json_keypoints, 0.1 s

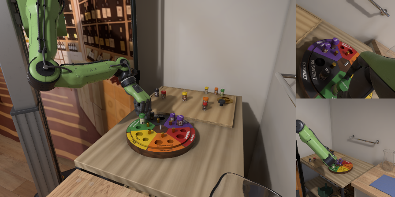R 345 -414 72, -1 1 -100, 40 -91 -1, 17, tips 15 24 124, 15 66 126, 7 45 64, -10 43 56. Base. Camera 52 -1063 444, 41 83 -38, 89 -45 -2
{"arm": {"points": [346.8, -414.8, 192.4, 337.9, -397.2, 72.6, 352.7, -430.8, 72.2], "thumb": [15.1, 24.0, 124.5], "index": [14.9, 66.4, 125.7], "middle": [6.8, 44.8, 63.8], "ring": [-9.9, 42.5, 56.1]}, "base": [0.0, 0.0, 0.000]}

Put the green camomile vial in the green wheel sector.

{"arm": {"points": [349.2, -408.3, 213.3, 340.2, -390.3, 93.1, 357.5, -428.8, 93.4], "thumb": [15.1, 20.0, 124.5], "index": [14.9, 71.4, 125.7], "middle": [6.8, 44.8, 64.4], "ring": [-9.8, 42.5, 56.1]}}
